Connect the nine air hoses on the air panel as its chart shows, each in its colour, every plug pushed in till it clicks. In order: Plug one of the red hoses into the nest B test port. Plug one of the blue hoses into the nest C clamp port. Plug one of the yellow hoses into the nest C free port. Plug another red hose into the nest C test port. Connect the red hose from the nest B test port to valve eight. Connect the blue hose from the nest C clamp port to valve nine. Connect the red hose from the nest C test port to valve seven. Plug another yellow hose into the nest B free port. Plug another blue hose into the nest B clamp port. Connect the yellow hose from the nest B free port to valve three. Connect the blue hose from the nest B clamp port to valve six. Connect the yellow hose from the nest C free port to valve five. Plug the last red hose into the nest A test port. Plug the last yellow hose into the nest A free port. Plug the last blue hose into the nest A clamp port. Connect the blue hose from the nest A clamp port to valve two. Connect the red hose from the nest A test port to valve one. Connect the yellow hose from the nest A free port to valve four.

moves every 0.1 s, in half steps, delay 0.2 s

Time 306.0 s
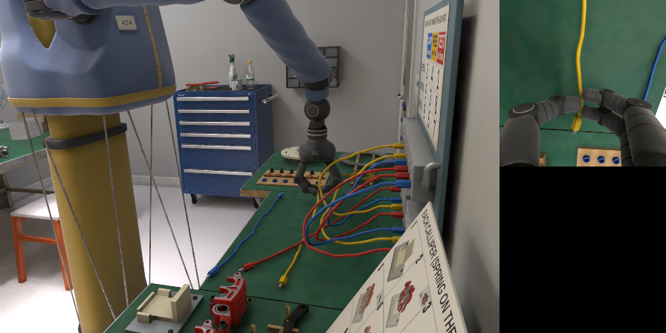C516 R550610547500600500404500530000t500487659i515507660m485509660e496460477

R507488498498540499500
R514486497498554499500
R524482492496564499500
R537478486494568498500e504512508
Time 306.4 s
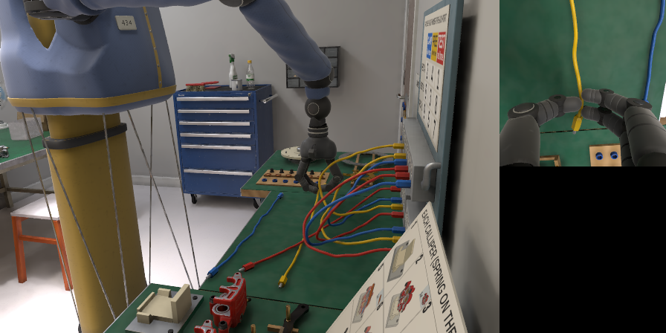C516 R552608546501600499416501554000t500487659i515507660m485509660e495462476

R551474478492568497500
R560472475491568495500
R569470470489568494500
R574472465490568492500
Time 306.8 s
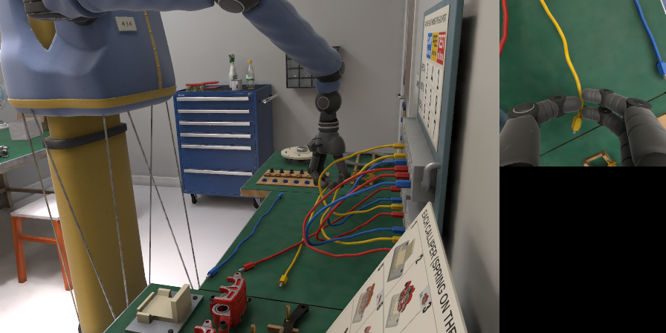C516 R562603541501600494454506588000t500487659i515507660m485509660e496464477

R575474463491564490500
R571478462491558490500e518508538
R554486469492544493500
R534494478494528494500
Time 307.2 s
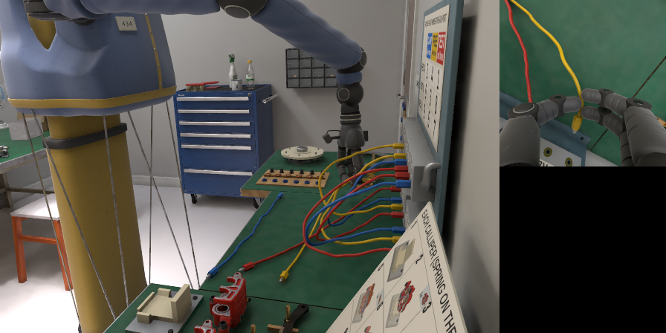C516 R578598533503599487500513599000t500487659i515507660m485509660e498466484

R522502487495512496500
R518500492
R511500498
hold
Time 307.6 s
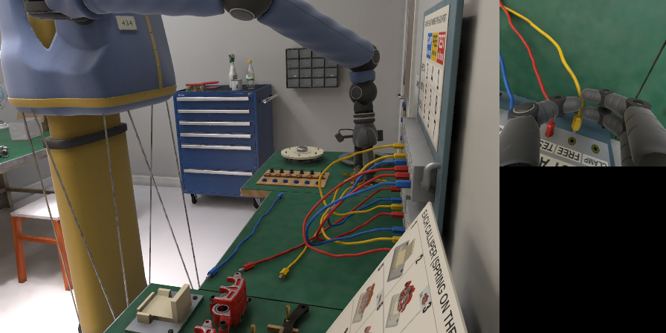C516 R584598529503599484513515598000t500487659i515507660m485509660e500467487

R501498503
hold
hold
hold
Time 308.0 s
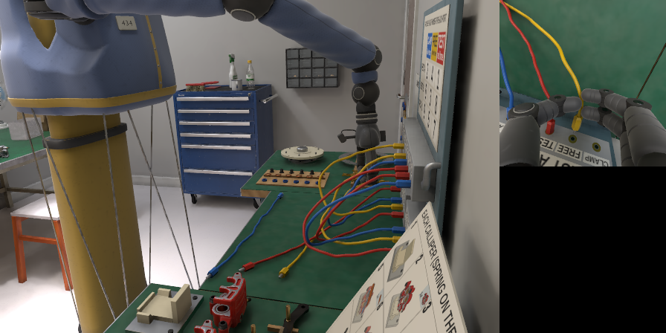C516 R585598528503599484513516598000t500487659i515507660m485509660e500468488

hold
hold
R506498500499500496500
R514498497498498493500
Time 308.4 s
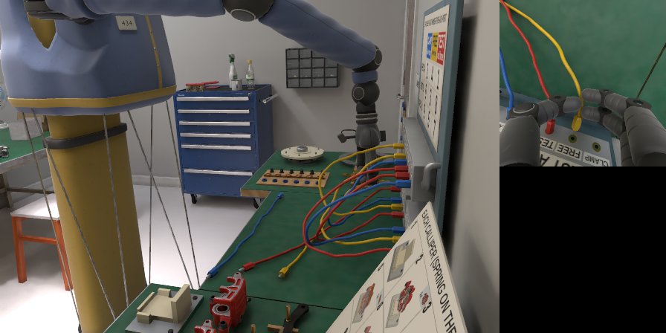C516 R585598528503599484513516598000t500487659i515507660m485509660e500468488

R514498497
R511498500
R508498501
R506498500
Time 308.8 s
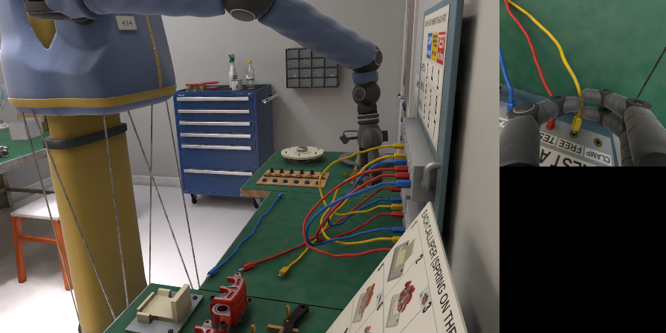C516 R588598527506598483512516598000t500487659i515507660m485509660e500468488

R506496500
R504496499
hold
R499498502
